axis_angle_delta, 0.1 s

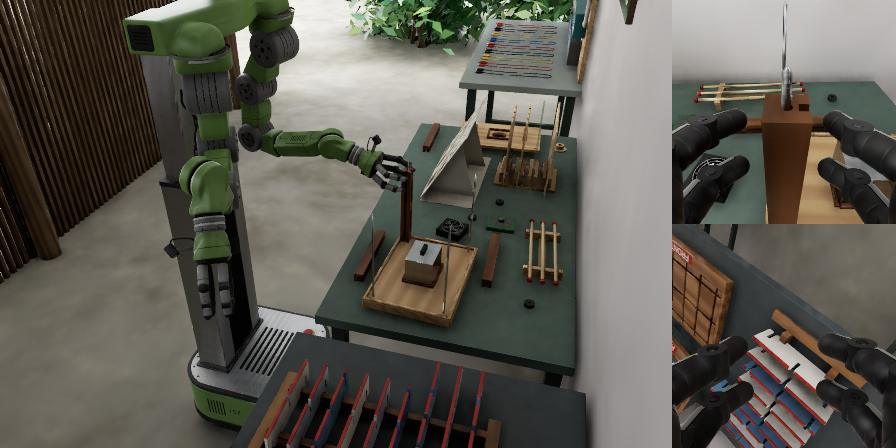R 327 -666 351, 27 -50 -82, -38 73 -57, 46, tips 18 -31 146, 18 31 147, -18 31 147, -18 -31 147. L 503 130 249, 95 -7 -31, -8 -100 0, 50, tips 19 33 147, 18 -33 146, -18 -33 147, -18 33 146. Base. Camera 851 -1400 1085, -30 79 -54, 94 33 -4

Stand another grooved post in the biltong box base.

right gripper: 4.6; index: 0.0 0.0 0.0; middle: 0.0 0.0 0.0; ring: 0.0 0.0 0.0
left position: 0.1 0.1 0.0; gripper: 5.1; thumb: 0.0 0.0 0.0; index: 0.0 0.0 0.0; middle: 0.0 0.0 0.0; ring: 0.0 0.1 0.0
base: 0.0 0.0 0.0
